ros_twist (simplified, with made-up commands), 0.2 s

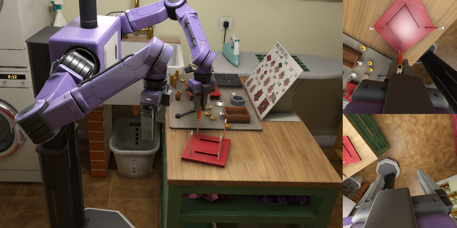R 351 -413 309, 0 0 -100, -21 -98 0, 94. L 472 24 154, 0 0 -100, -86 -51 0, 17. Base. Camera 474 -1323 851, -7 88 -48, 99 11 4

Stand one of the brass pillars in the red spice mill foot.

right_twist: {linear: {x: 0.000, y: 0.000, z: 0.000}, angular: {x: 0.00, y: 0.00, z: 0.00}}
right_gripper: {position: 0.094}
left_twist: {linear: {x: -0.003, y: 0.003, z: -0.156}, angular: {x: 0.00, y: 0.00, z: 0.00}}
left_gripper: {position: 0.014}
cmd_vel: {linear: {x: 0.000, y: 0.000}, angular: {z: 0.00}}
